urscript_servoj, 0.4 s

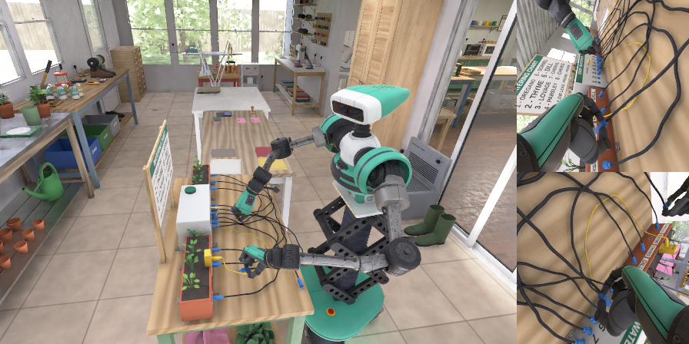R joints 76 15 -77 88 41 -77 -27, 572 19 80, 52 -49 -70, 20 87 -46, 2, tips 17 34 107, 19 57 109, 7 45 63, -10 43 56, -22 42 51. L joints 24 63 -15 93 100 -49 -88, 568 348 82, 57 3 -82, -25 96 -14, 2, tips 16 -34 106, 18 -58 108, 6 -45 63, -10 -43 55, -22 -41 51. Torso joints 237. Base. Camera 640 1030 864, -14 -86 -49, -99 14 3
servoj([1.3189, 0.2670, -1.3457, 1.5312, 0.7091, -1.3373, -0.4765]) # right
rq_move(249) # right
set_thumb([0.017, 0.034, 0.107]) # right
set_index([0.019, 0.057, 0.109]) # right
set_middle([0.007, 0.045, 0.063]) # right
set_ring([-0.010, 0.043, 0.056]) # right
set_little([-0.022, 0.042, 0.051]) # right
servoj([0.4126, 1.0915, -0.2648, 1.6264, 1.7404, -0.8626, -1.5321]) # left
rq_move(249) # left
set_thumb([0.016, -0.034, 0.106]) # left
set_index([0.018, -0.058, 0.108]) # left
set_middle([0.006, -0.045, 0.063]) # left
set_ring([-0.010, -0.043, 0.055]) # left
set_little([-0.022, -0.041, 0.051]) # left
set_torso([0.237])
set_base([0.000, 0.000, 0.0000])

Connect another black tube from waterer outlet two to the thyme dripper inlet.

servoj([1.3444, 0.0730, -1.3130, 1.1345, 0.8696, -1.0883, -0.8474]) # right
rq_move(253) # right
set_thumb([0.020, 0.049, 0.098]) # right
set_index([0.021, 0.042, 0.098]) # right
set_middle([0.007, 0.044, 0.063]) # right
set_little([-0.021, 0.041, 0.052]) # right
servoj([0.7482, 0.7958, -0.3315, 1.1067, 1.8797, -1.1886, -1.9969]) # left
rq_move(253) # left
set_thumb([0.019, -0.049, 0.098]) # left
set_index([0.022, -0.044, 0.099]) # left
set_middle([0.007, -0.044, 0.063]) # left
set_ring([-0.010, -0.043, 0.056]) # left
set_little([-0.021, -0.041, 0.051]) # left
set_base([0.000, 0.000, -0.0001])
